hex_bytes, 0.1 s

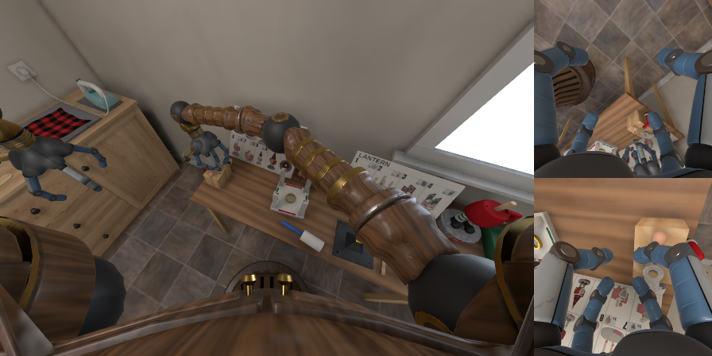R -238 697 531, 27 95 -13, -32 22 92, 47, tips 0 -33 179, 33 0 179, 0 34 179, -34 0 179. L -643 527 334, 0 100 0, -89 0 45, 130, tips 0 75 179, 74 0 179, 0 -74 179, -75 0 179. Base. Head 0 57. Camera 869, 0 84 54, 100 0 0

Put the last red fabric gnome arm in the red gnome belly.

7F27F07FC800800800C1B8008008008008008008008008008008008008007EB7F180080080055180080080080080080080080080080080080081E849800800800
